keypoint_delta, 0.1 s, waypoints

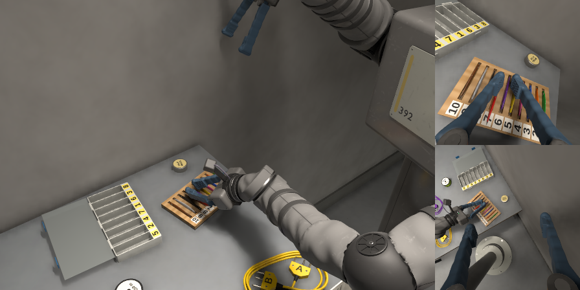R 49 408 972, -47 87 -18, -28 5 96, 124. L -60 729 760, -65 53 55, 52 -22 83, 13. Camera 766, 0 61 79, 100 0 0

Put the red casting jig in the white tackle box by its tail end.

R500500500 L506486493503501504499503496
